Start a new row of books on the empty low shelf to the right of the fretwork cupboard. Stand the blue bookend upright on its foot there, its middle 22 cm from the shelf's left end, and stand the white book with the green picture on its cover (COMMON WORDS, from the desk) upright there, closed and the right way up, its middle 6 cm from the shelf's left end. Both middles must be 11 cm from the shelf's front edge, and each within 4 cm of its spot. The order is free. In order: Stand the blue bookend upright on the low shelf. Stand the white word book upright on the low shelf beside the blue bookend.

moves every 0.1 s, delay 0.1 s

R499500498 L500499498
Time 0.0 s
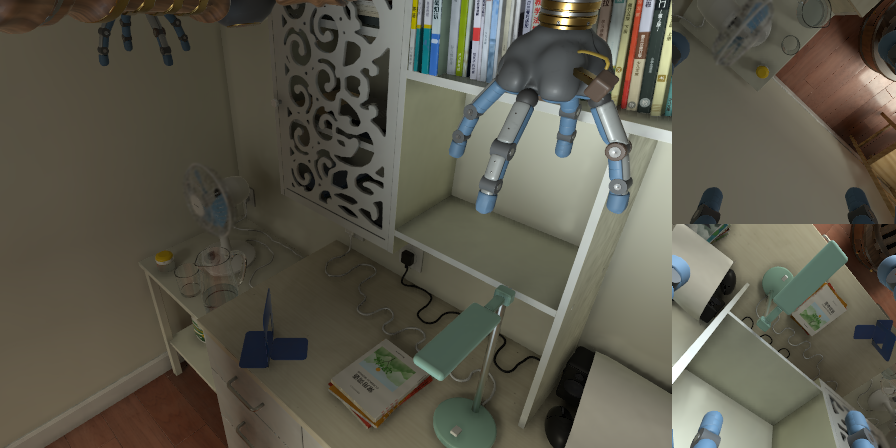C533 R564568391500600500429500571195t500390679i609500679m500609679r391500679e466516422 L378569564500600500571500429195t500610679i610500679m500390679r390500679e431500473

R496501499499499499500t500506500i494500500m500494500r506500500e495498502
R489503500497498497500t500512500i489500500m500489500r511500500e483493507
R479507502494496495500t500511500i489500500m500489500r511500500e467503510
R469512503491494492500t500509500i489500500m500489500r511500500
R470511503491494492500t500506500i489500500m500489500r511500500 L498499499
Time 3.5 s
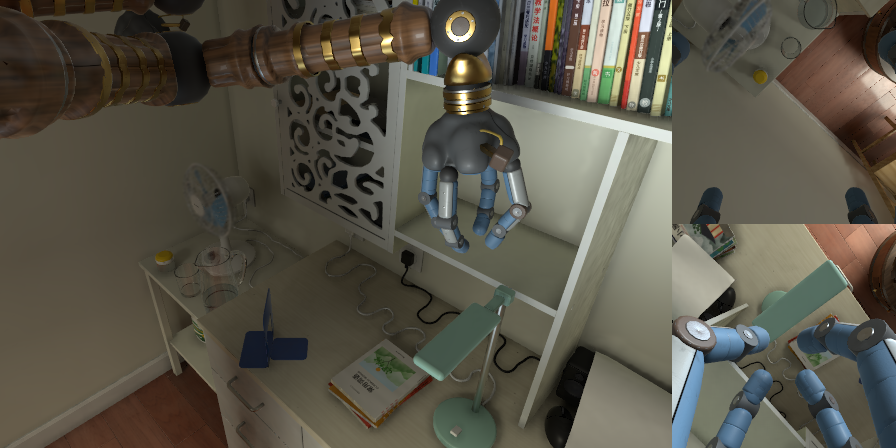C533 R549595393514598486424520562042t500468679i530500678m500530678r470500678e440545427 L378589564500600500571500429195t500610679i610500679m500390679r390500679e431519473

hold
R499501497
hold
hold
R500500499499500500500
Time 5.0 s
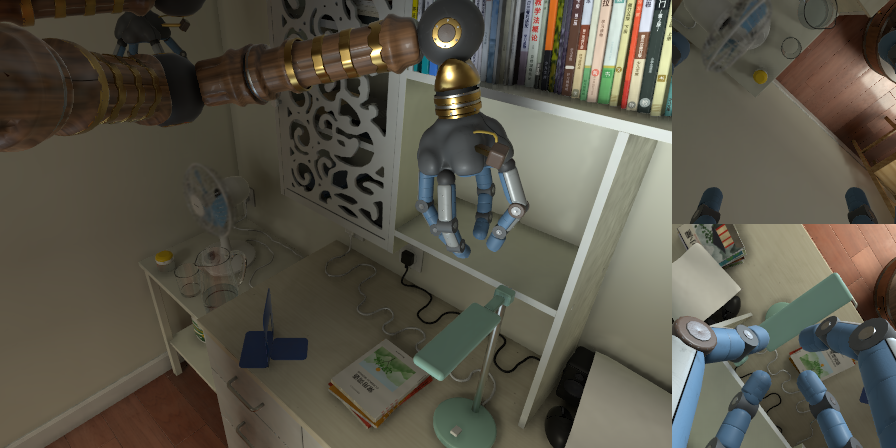C533 R550596392520596478422529555043t500468679i531500679m500531679r469500679e436552425 L378589564500600500571500429195t500610679i610500679m500390679r390500679e431520473

R500503499495497497500
R500503499494496497500e494519493
R501503499494496496500
R501503499494496496500e494523491
R500503499494495496500
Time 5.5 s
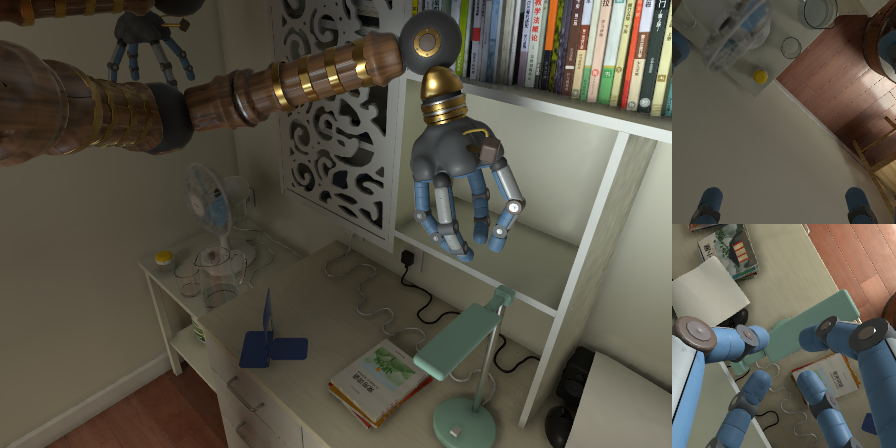C533 R550598392528591469421540546043t500468679i531500679m500531679r469500679e432562422 L378589564500600500571500429195t500610679i610500679m500390679r390500679e431520473

R500504500493494495500e492524488
R500503501493494495500e492526486
R500503501493494495500
R500502502492494495500e493525485
R499502503492494495500
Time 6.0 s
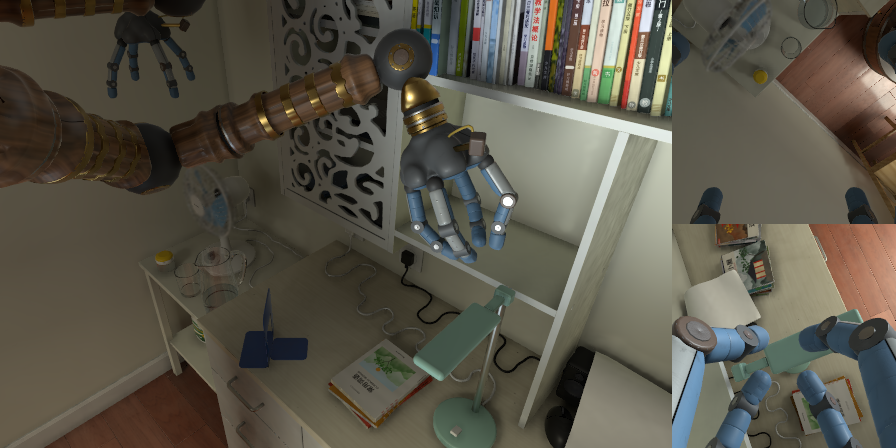C533 R551599393540583461421552531043t500468679i531500679m500531679r469500679e426576415 L378589564500600500571500429195t500610679i610500679m500390679r390500679e431520473

R499503503492493494500e493527481
R499503504492492494500e494528478
R499503504491492494500e495527478
R498502506491492494500e495525478
R497503507492492494500e495525477
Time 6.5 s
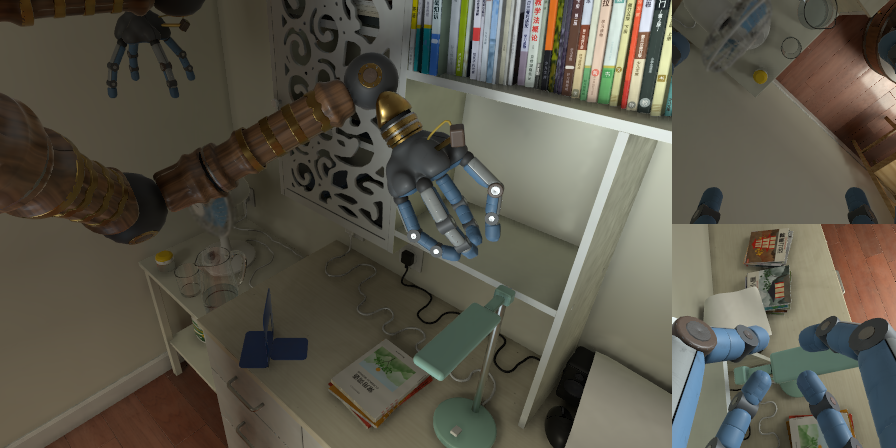C533 R551600397555570454424565509043t500468679i531500679m500531679r469500679e421591404 L378589564500600500571500429195t500610679i610500679m500390679r390500679e431520473

R497503508492491494500e496524476
R497503508491490493500e497524474
R496503509491490493500e497523473
R495504509491491494500e499522472
R494504510491490494500e501521471
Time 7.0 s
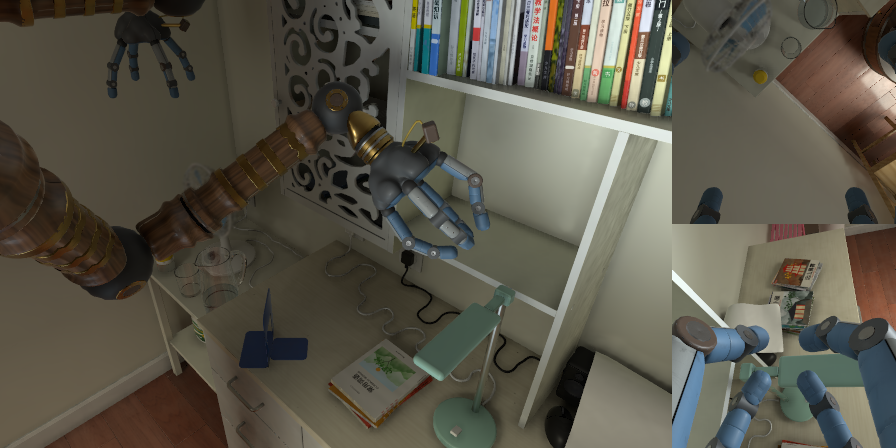C533 R549602402571554455434573484043t500468679i531500679m500531679r469500679e417605388 L378589564500600500571500429195t500610679i610500679m500390679r390500679e431520473

R494504510491490493500e501521470
R493505511491490493500e502520470
R492505511491489494500e503518469
R491506511491489494500e504516469
R490506511491489494500e505515469
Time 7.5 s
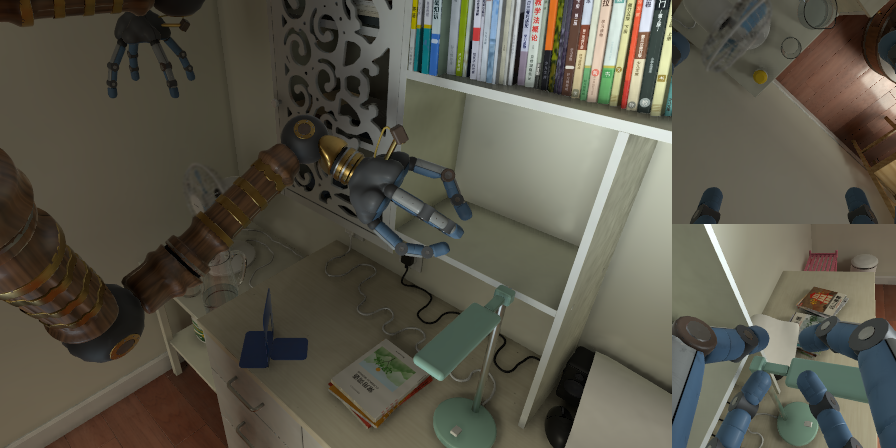C533 R546604410585537462449575459043t500468679i531500679m500531679r469500679e417618370 L378589564500600500571500429195t500610679i610500679m500390679r390500679e431520473

R489507511491489494500e507514469
R489508511492489494500e508512469
R489509510492489494500e509511470
R488509510491489494500e510510470
R488510509491490494500
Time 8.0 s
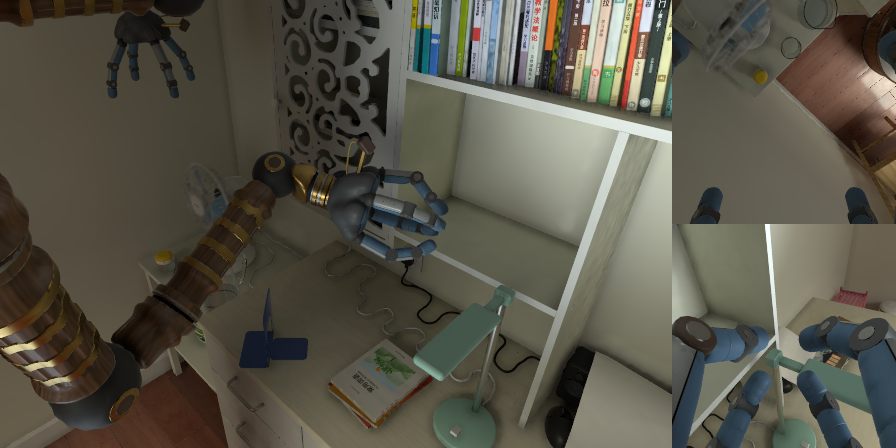C533 R540608417595520477469571437043t500468679i531500679m500531679r469500679e421626350 L378589564500600500571500429195t500610679i610500679m500390679r390500679e431520473

R487510508492490494500
R487511508492489494500
R487512507492489495500
R487512506492490495500
R488512505492490495500
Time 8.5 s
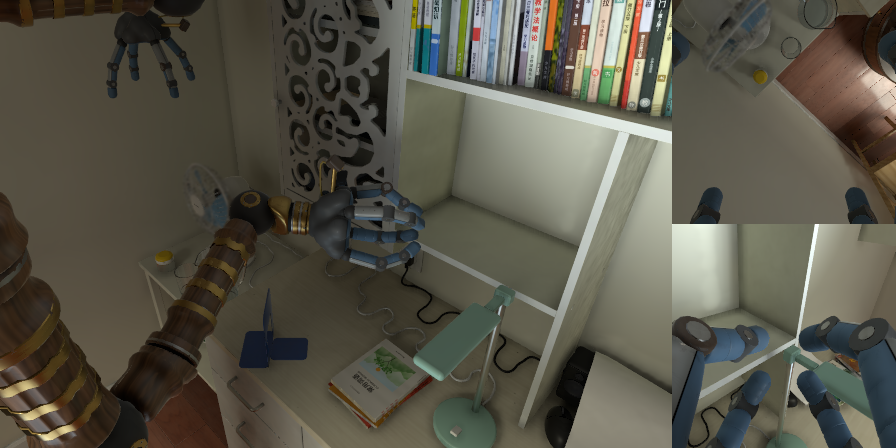C533 R533614424600507495492562422043t500468679i531500679m500531679r469500679e429630331 L378589564500600500571500429195t500610679i610500679m500390679r390500679e431520473

R487512505492490496500
R488512503493491496500
R488512502493491495500
R488512501493491496500
R490512500493492496500
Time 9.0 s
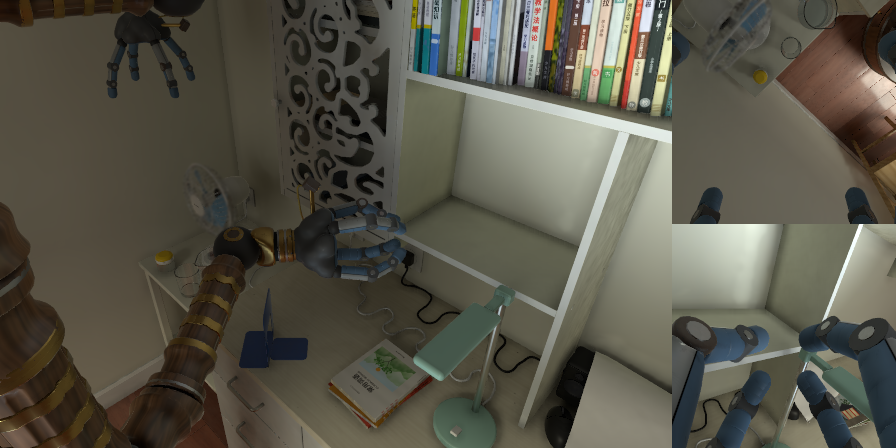C533 R526621427599498513512549414043t500468679i531500679m500531679r469500679e438630316 L378589564500600500571500429195t500610679i610500679m500390679r390500679e431520473

R490512500493492496500
R490512499494492496500e517496482
R491511498494493497500e518495483
R492511498494493497500e515495486
R492510498495493497500e513495487
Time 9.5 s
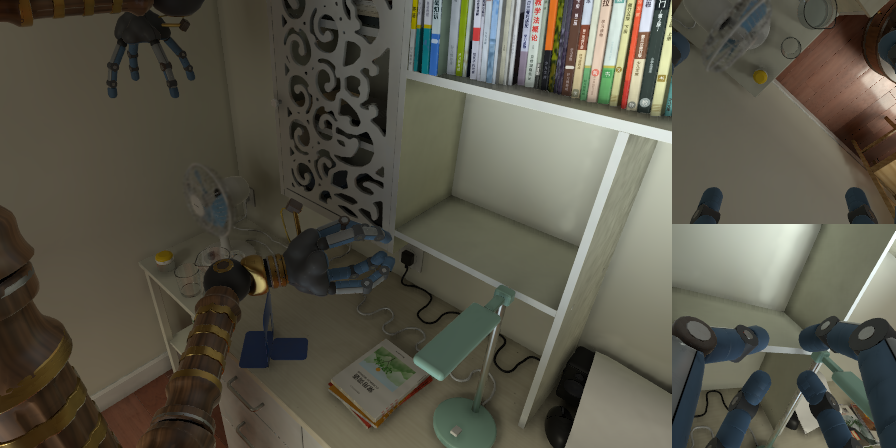C533 R520627428596493528528536411043t500468679i531500679m500531679r469500679e448628305 L378589564500600500571500429195t500610679i610500679m500390679r390500679e431520473

R493509497495494497500e513496488
R494509497495495497500e512496490
R495509497496495498500e511496491
R495508497496495498500e510495492
R495506496496496498500e509496493
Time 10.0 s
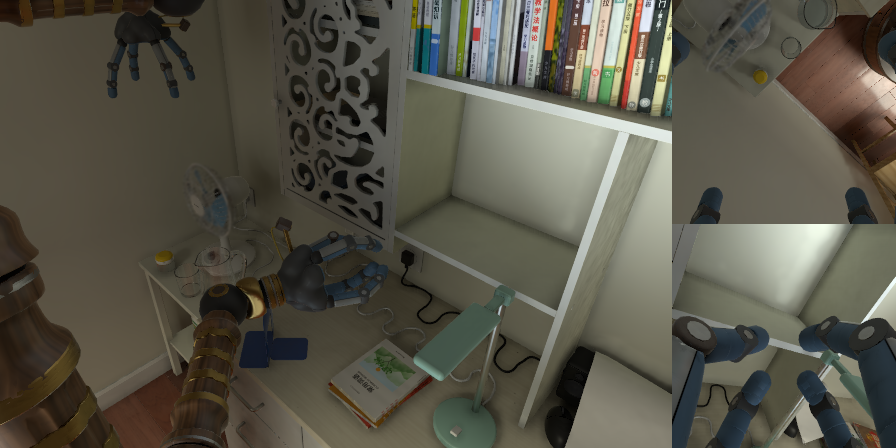C533 R517633427592491539540526412043t500468679i531500679m500531679r469500679e455625297 L378589564500600500571500429195t500610679i610500679m500390679r390500679e431520473

R495505496497497498500e508496494
R497505497497497499500e507497495
R497504498498497499500e506497496
R497503498498498499500e505498497
R498503497498498499500
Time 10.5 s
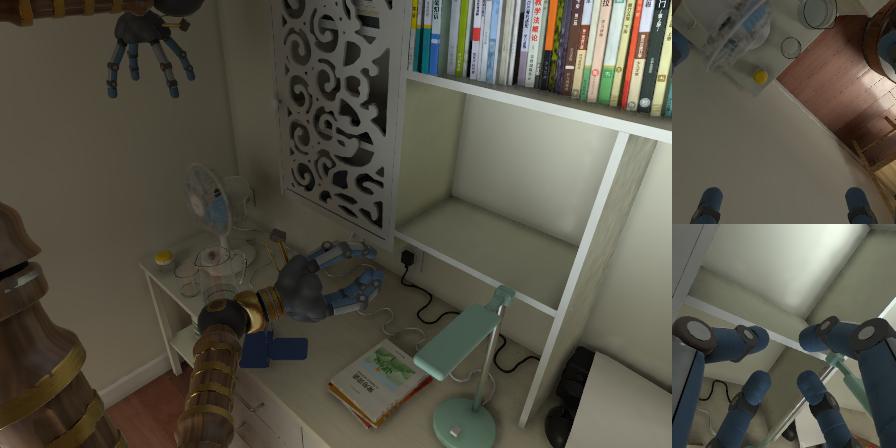C533 R515636427589491545546520413043t500468679i531500679m500531679r469500679e460623293 L379589564500600500571500429195t500610679i610500679m500390679r390500679e431520473

hold
R499500499
R499500499
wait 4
R500499499
R501499499
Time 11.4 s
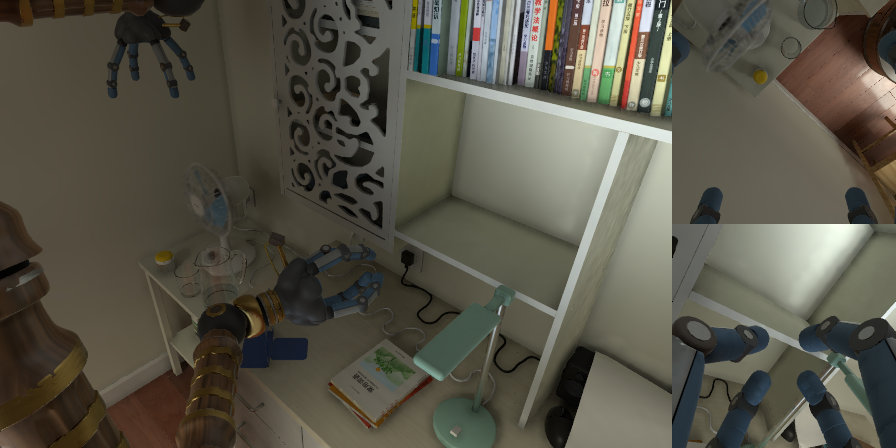C533 R514637426588491546547518414043t500468679i531500679m500531679r469500679e462622292 L379589564500600500571500429195t500610679i610500679m500390679r390500679e431520473

R501499498
hold
hold
hold
R498501499499498498500
R496503499498496496500
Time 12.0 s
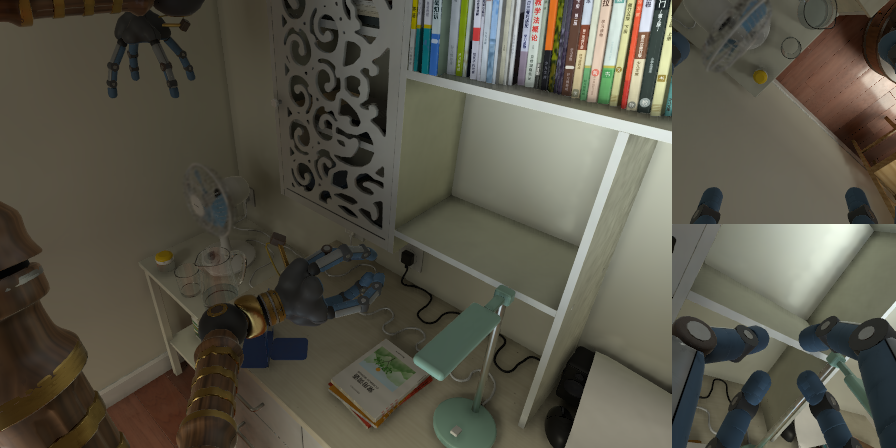C533 R515637426588491546547518414043t500468679i531500679m500531679r469500679e462622291 L379589564500600500571500429195t500610679i610500679m500390679r390500679e431520473

R493506498496493494500e506495491
R490508498494489491500e506494485
R488511498492486488500
R486513498490483486500e519487482
R484514498489481485500e519485482
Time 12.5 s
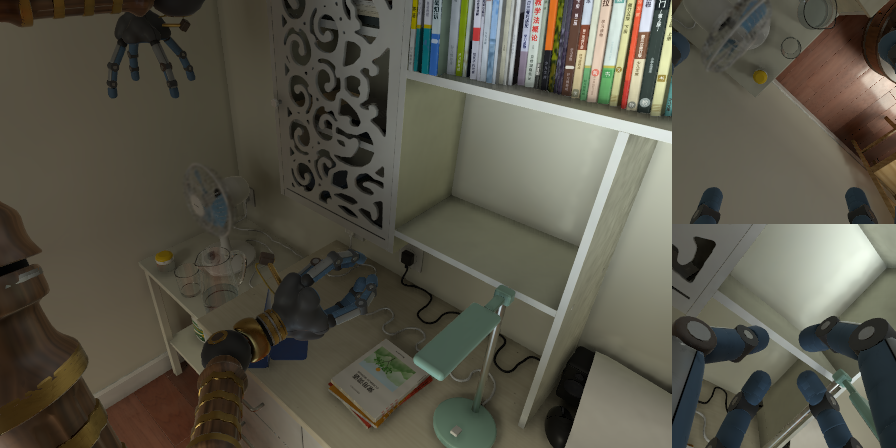C533 R510641427577484561562502422043t500468679i531500679m500531679r469500679e467618285 L378589564500600500571500429195t500610679i610500679m500390679r390500679e431520473

R483515498489481484500e524482485
R483515499489480484500e523483487
R483515500489480484500e518485488
R484514499489480484500e520485490
R483513499489480484500e521485492
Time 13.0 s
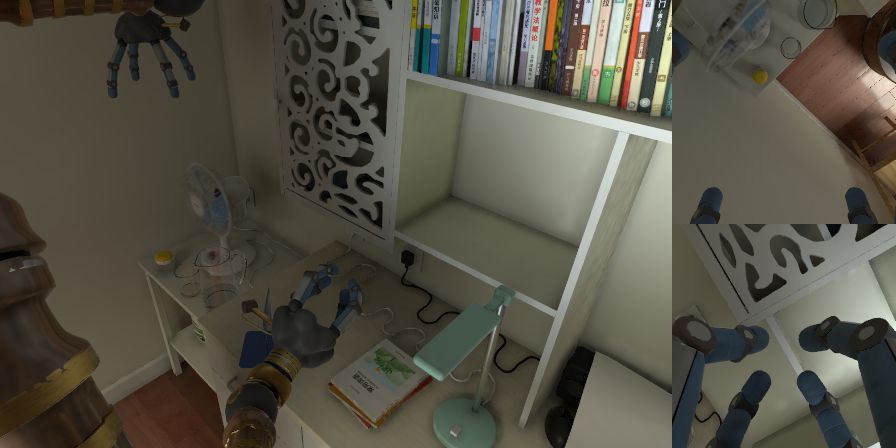C533 R500649427545482588581466452043t500468679i531500679m500531679r469500679e477610276 L379589563500600500571500429195t500610679i610500679m500390679r390500679e431520473

R483514500489480484500e520485495
R482514500488481484500e521485498
R479517500486483486500e520486499
R475519501484486489500e517488500
R469522502481490492500e504495497
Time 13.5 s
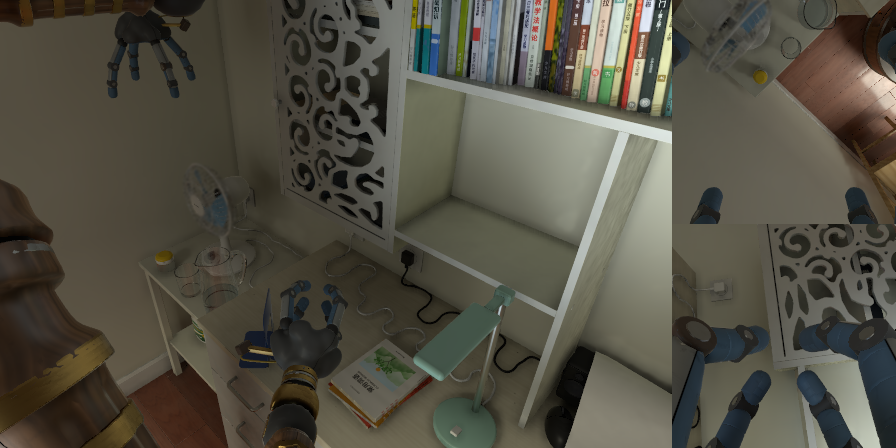C533 R489659428507496600577436492043t500468679i531500679m500531679r469500679e487602272 L379589563500600500571500429195t500610679i610500679m500390679r390500679e431520473

R466525502479493495500e484507492
R468522502482497498500e466518491
R474517502485500499500
R476516502487500499500
R477517504487500499500e449523504
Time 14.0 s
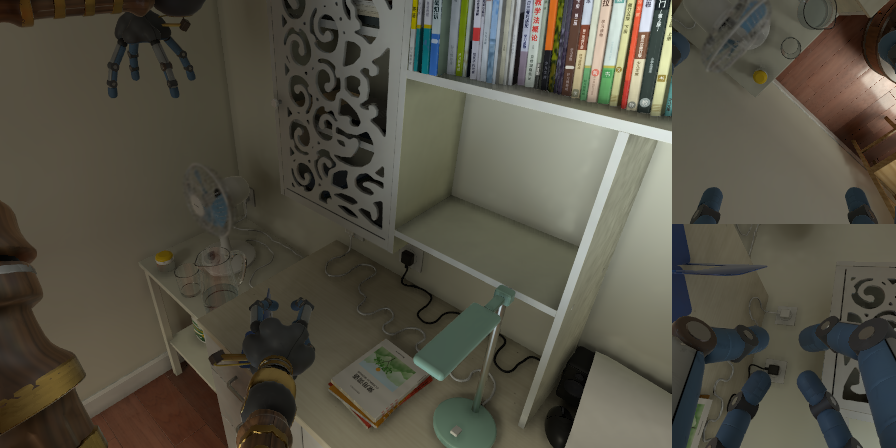C533 R472672429498529596571433522043t500468679i532500679m500531679r469500679e473607267 L379589563500600500571500429195t500610679i610500679m500390679r390500679e431520473

R475521508485501500500e451523514
R477524512485501500500e454523521
R482521513488501500500e467519523
R488515511492501500500
R494509508
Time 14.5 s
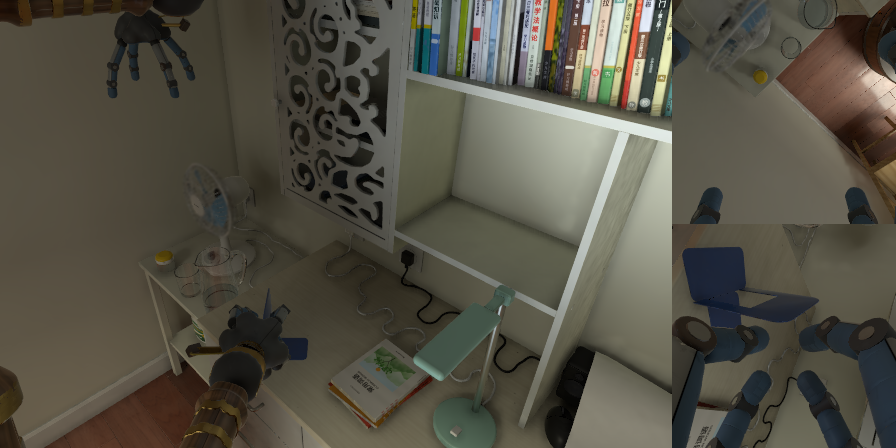C533 R460685434500552586570439537043t500468679i532500679m500531679r469500679e448619274 L378589564500600500571500429195t500610679i610500679m500390679r390500679e430520473

R498504506
R500501502
hold
R499500499
hold
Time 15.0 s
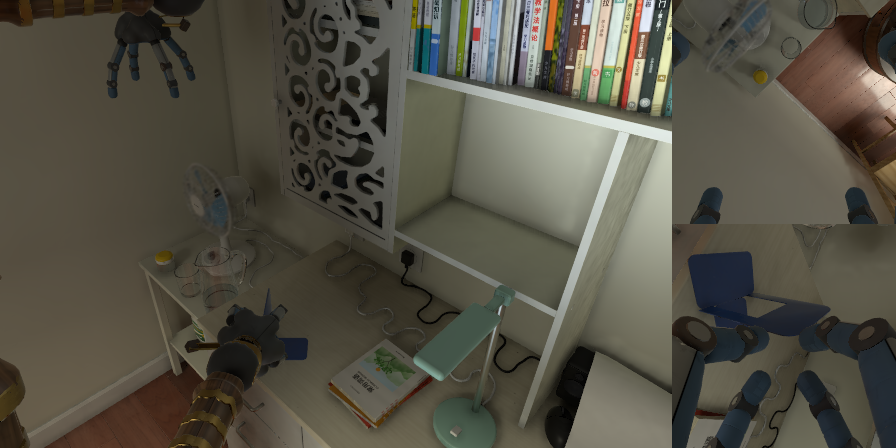C533 R459688437500554584570440539043t500468679i532500679m500531679r469500679e445621278 L379589564500600500571500429195t500610679i610500679m500390679r390500679e431520473

Rt500504500i497500500m500497500r503500500
R499501503t500504499i496500499m500496499r504500499
R498504507t500511495i485500493m500485493r515500493
R497508513t500501500i499500500m500499500r501500500
R498511517499500500500t500506497i492500496m500491496r509500496
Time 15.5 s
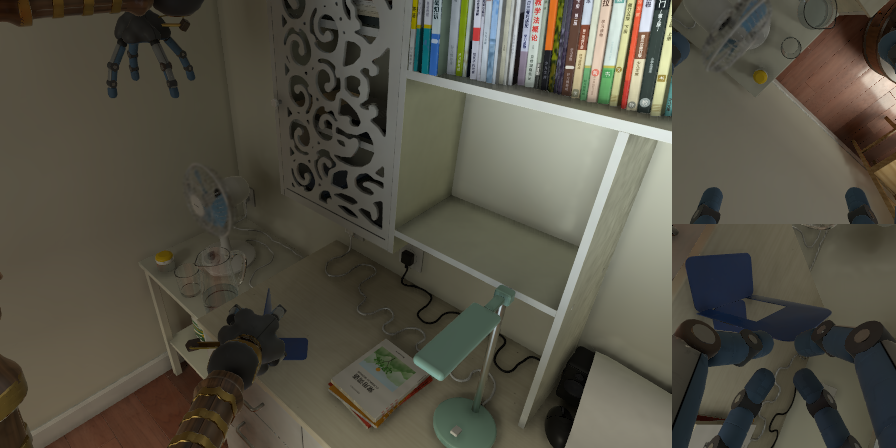C533 R458689439500554584570440539027t500476676i523500675m500523675r477500675e445622280 L378589564500600500571500429195t500610679i610500679m500390679r390500679e431520473

R498513519t500497503i505500504m500505504r495500504
R499513519t500502499i497500499m500497499r503500499
R499511518t500507496i490500495m500490495r510500495
R499509514t500498501i503500502m500503502r497500502 L499499498
R500506509
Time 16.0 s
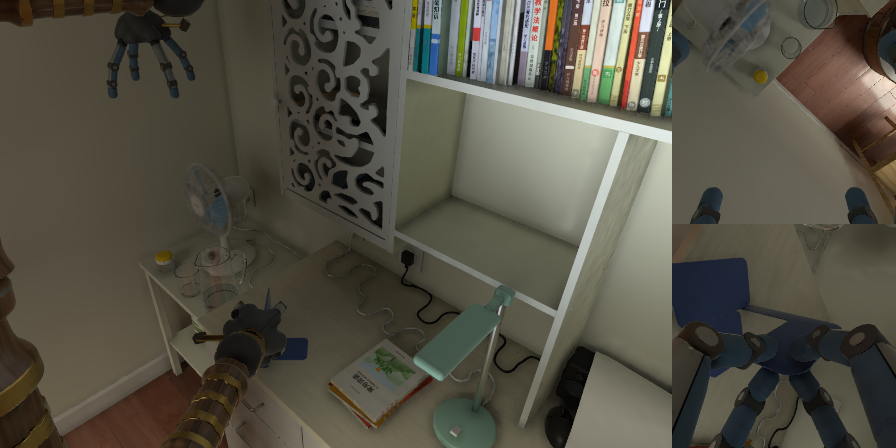C533 R458697450500555584570441539018t500480675i518500674m500518674r482500674e443626292 L378589564500600500571500429195t500610679i610500679m500390679r390500679e431520473

R499503505
R499501502
hold
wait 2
Rt500503500i496500500m500496500r504500500
Rt500505500i495500500m500495500r505500500
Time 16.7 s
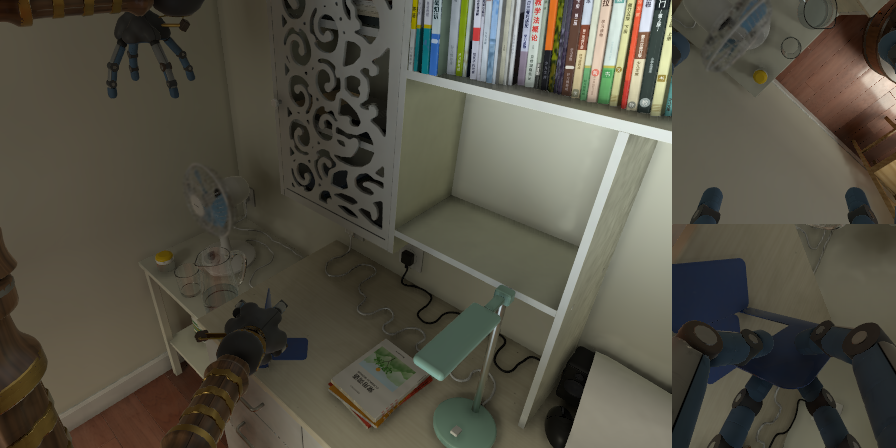C533 R458698453500555584570441539033t500474679i527500679m500526679r474500679e442627295 L378589564500600500571500429195t500610679i610500679m500390679r390500679e431520473

Rt500505500i494500500m500495500r505500500
Rt500505500i494500500m500494500r506500500
Rt500505500i494500500m500494500r506500500
Rt500505500i494500500m500494500r506500500
Rt500505500i494500499m500494499r506500499
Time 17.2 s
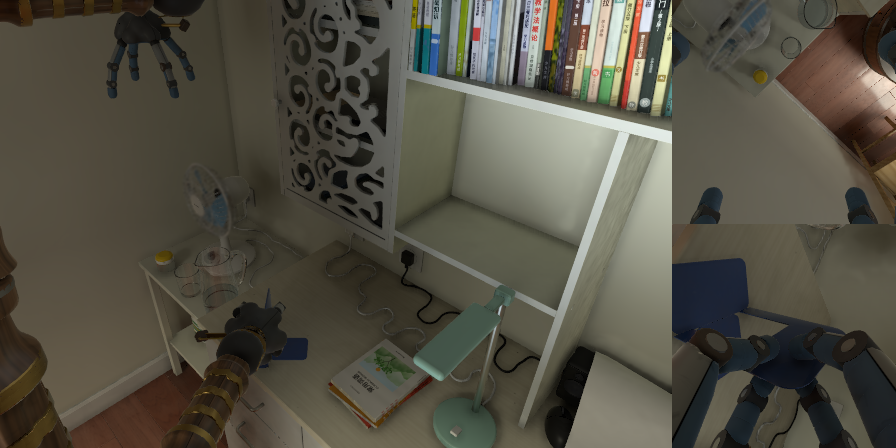C533 R458698453500555583570441539017t500482679i518500679m500518679r482500679e442627295 L378589564500600500571500429195t500610679i610500679m500390679r390500679e431520473

Rt500505500i494500499m500494499r506500499
Rt500505500i494500500m500494500r506500500
Rt500501499i499500499m500498499r502500499
Rt500509494i486500491m500486491r514500491
Rt500517489i475500482m500474482r525499482
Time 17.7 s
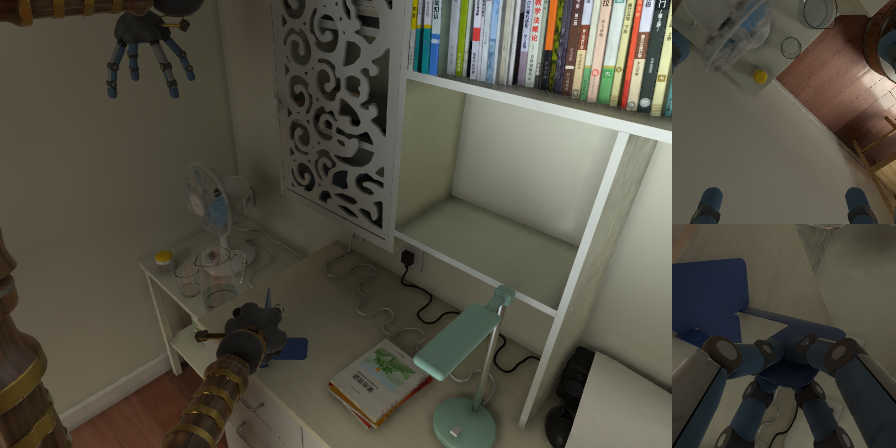C533 R458698453500555584570441539008t500486679i514500680m500514680r486500680e442627295 L378589564500600500571500429195t500610679i610500679m500390679r390500679e431520473

Rt500522485i469501477m501469477r531499477
R500496499
R500492499i472502479
R500487499t500519487
R499483499
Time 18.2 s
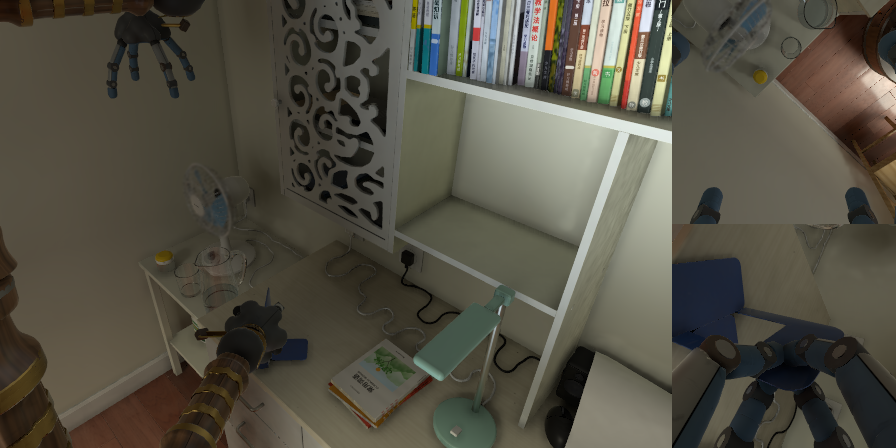C533 R458696453500555583570441539003t500488677i511499677m499511678r489501677e442627295 L378589564500600500571500429195t500610679i610500679m500390679r390500679e431520473

R499479499
R500480499
R500485499
R499490499
hold
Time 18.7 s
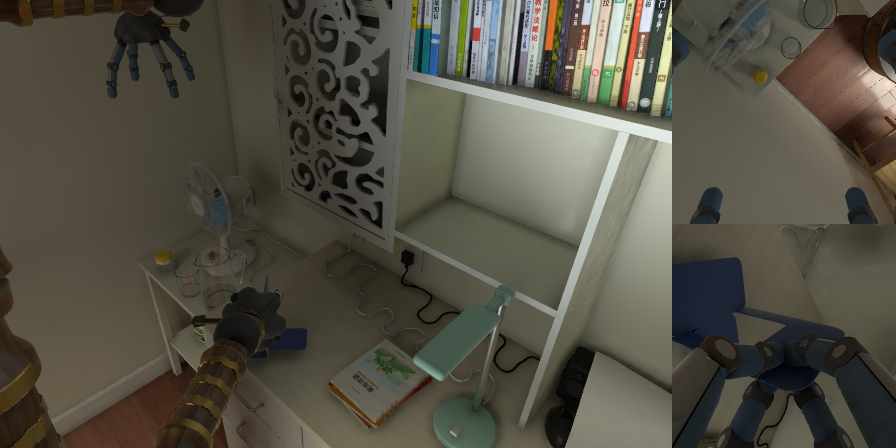C533 R458688453500555583570441539003t500488677i511499677m499511678r489501677e441627293 L378589564500600500571500429195t500610679i610500679m500390679r390500679e431520473

R500498499501500500500
hold
hold
R502494496501502500500
R506488494501504500500
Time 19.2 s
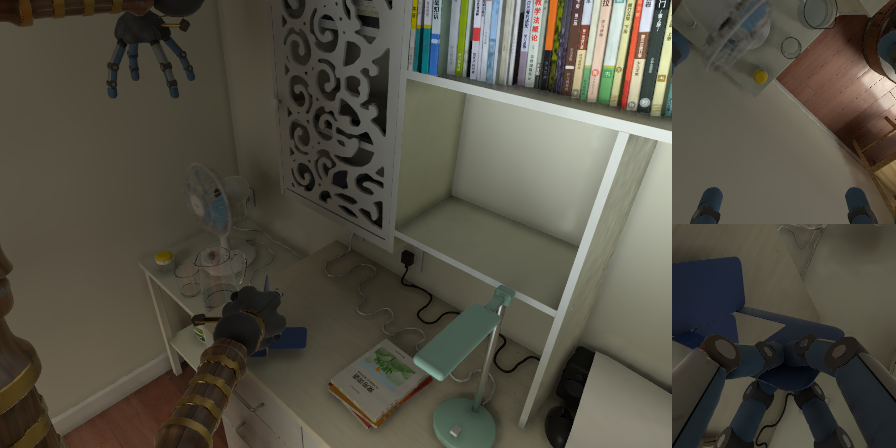C533 R458687453500555584571441539003t500488677i511499677m499511678r489500677e441627293 L378589564500600500571500429195t500610679i610500679m500390679r390500679e431520473

R512481491500507500500i472503480r529498479
R518474488500510500500e491499491
R523466485501513500500
R527459483501515499500
R530455481501517499500
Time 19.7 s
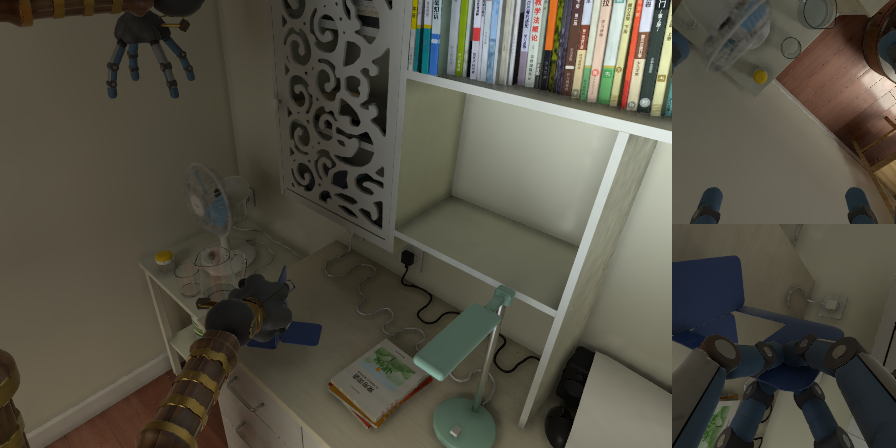C533 R468673447515555582577441525003t500488677i511499677m499511678r489500677e436626287 L378589564500600500571500429195t500610679i610500679m500390679r390500679e431520473

R531454481501518499500
R532453481501518499500
R533453482501518500500e490502506
R533453484501517500500e495503512
R534453486501515499500i472504480m503471478r529497478e497505519
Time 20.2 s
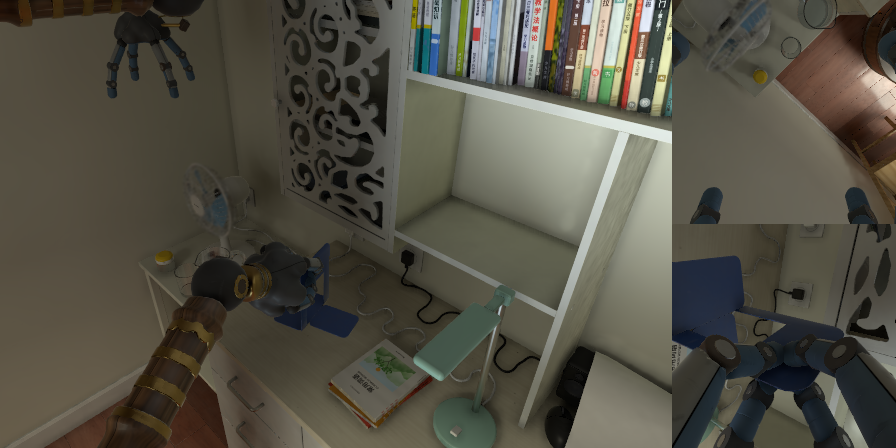C533 R487648436541554573580441498003t500488677i511499677m499511678r489500677e427625285 L378589564500600500571500429195t500610679i610500679m500390679r390500679e431520473

R536454490501513499500
R537454494501511499500
R539454498500509499500
R539455501500507499500
R540457503501505499500
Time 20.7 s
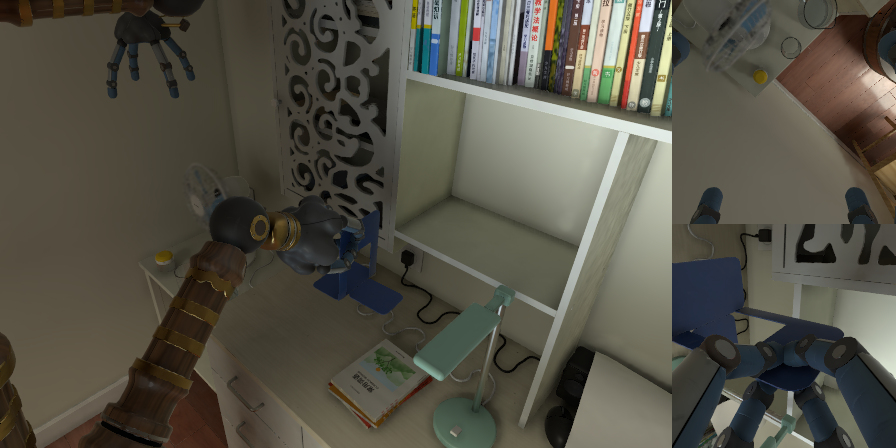C533 R508623432556554563578440481003t500488677i511499677m499511677r489500677e427629300 L378589564500600500571500429195t500610679i610500679m500390679r390500679e431520473

R540461503501504499500
R541469504500504499500
R542477505500503500500
R543485507501502500500
R544491507
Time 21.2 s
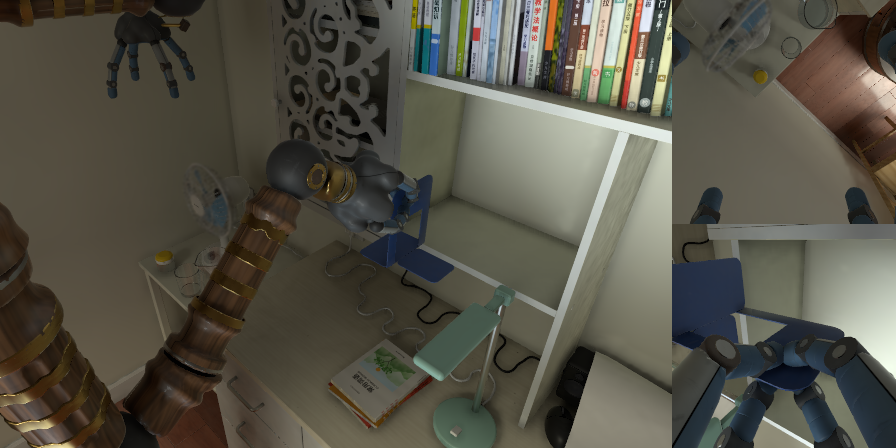C533 R532606436560554559577440476003t500488677i511499677m499511677r489500677e434630326 L378589564500600500571500429195t500610679i610500679m500390679r390500679e431520473

R544496508r529496479
R545499508
R545500508
R544500508
R543500509
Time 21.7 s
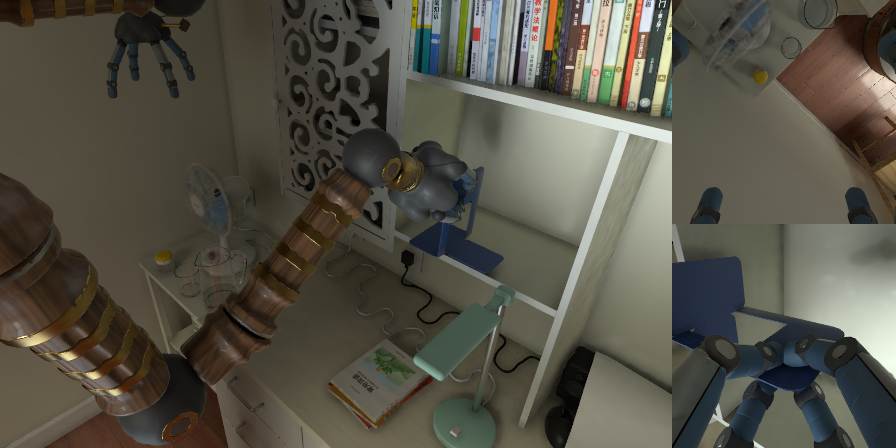C533 R558605441560554559577441476003t500488677i511499677m499511677r489500677e444626345 L378589564500600500571500429195t500610679i610500679m500390679r390500679e431520473

R542501509e519486530
R537503508
R531506508
R523508506
R516509505i472505480m504471478r529495479
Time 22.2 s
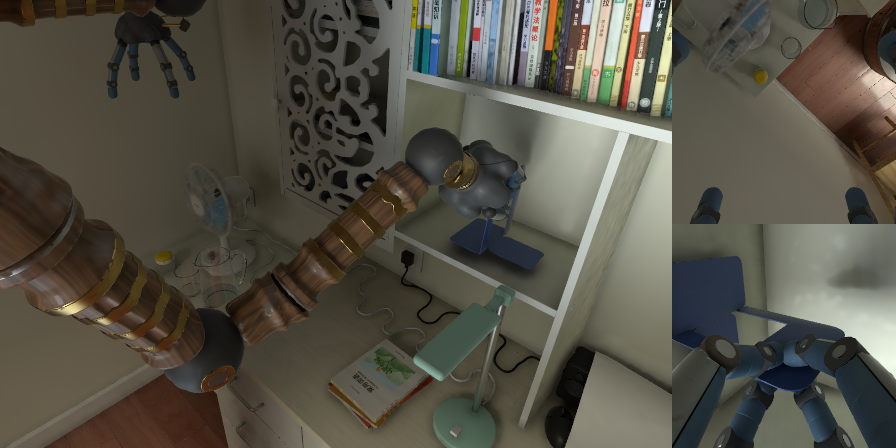C533 R579608446560553559577441476003t500488677i511499677m499511677r489500677e455619359 L378589564500600500571500429195t500610679i610500679m500390679r390500679e431520473

R508510504
R503509502
R500506501
R500504500
R499503499500500499500
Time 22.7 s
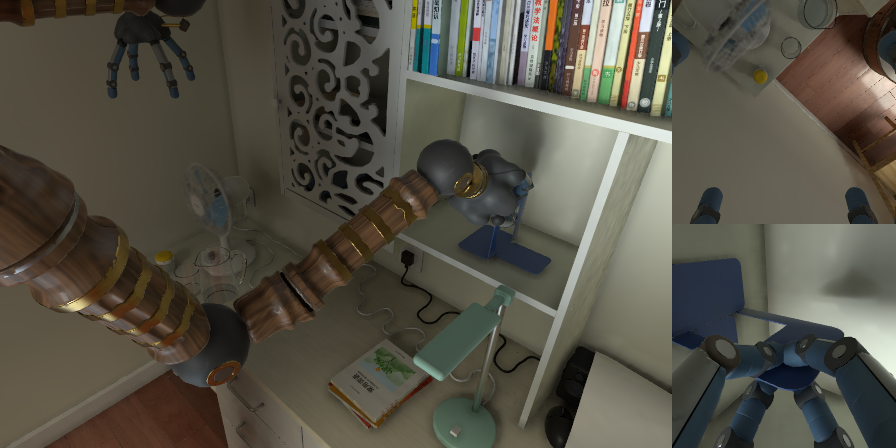C533 R583613449561553559576440476003t500488677i511499677m500511677r489500677e456618361 L378589564500600500571500429195t500610679i610500679m500390679r390500679e431520473

hold
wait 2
R500501499
hold
R499502498
hold
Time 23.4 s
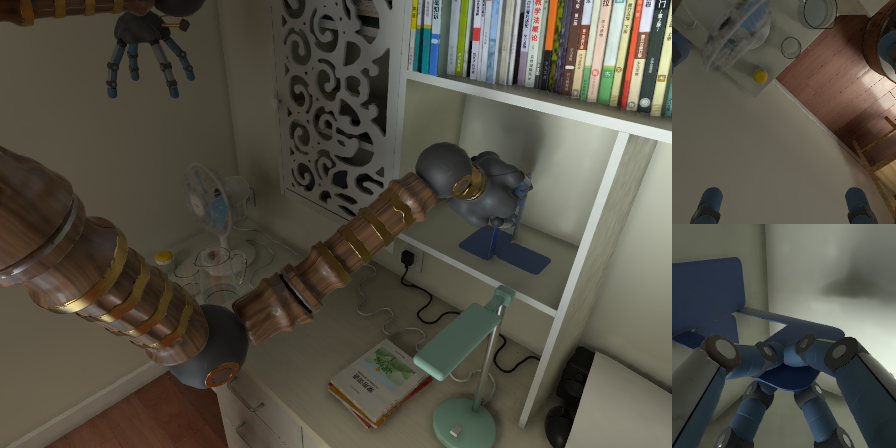C533 R583613449561553559576440476003t500489677i511499677m500511677r489500677e456618360 L378589564500600500571500429195t500610679i610500679m500390679r390500679e431520473

hold
Rt499519488i472506480r529494479
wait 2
Rt500510494i485503491m502484490r515496491
Rt500500499i499500500m500499500r501500500
R500501498t500499500i501500500m500501500r499500500
R500500498t500498500i501500500r499499500
Rt500498500i502500499m500501499r498499499
R499499498t500498499i502500499m500502499r498499499
R497497496t500490500i510501500m501510500r490499500
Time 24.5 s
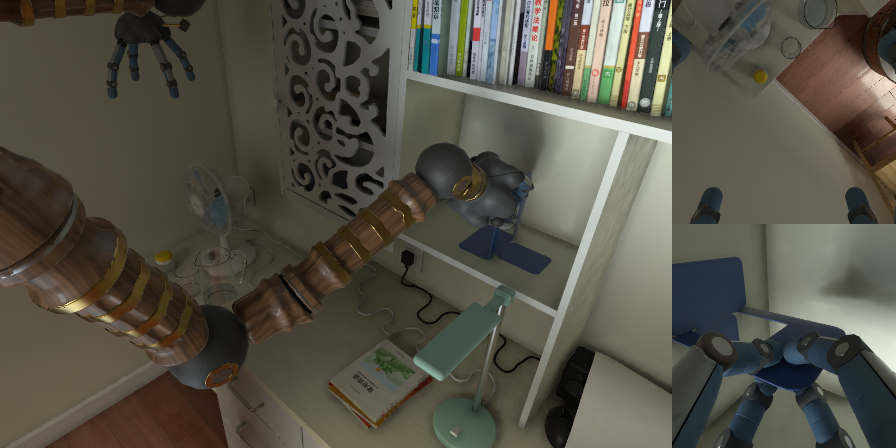C533 R583613449561553559576440476009t500485678i514499678m499514678r486501678e456618360 L378589564500600500571500429195t500610679i610500679m500390679r390500679e431520473

R494494493t500483501i517501501m501518500r482499500
R489492488t500481501i520501501m501520501r479499501
R484490484t500482501i520500501m500519501r480500501
R479489481499498500500t500483501i519500501m500518501r482500501
R475490480497496499500t500482501i519500501m500518501r482500501
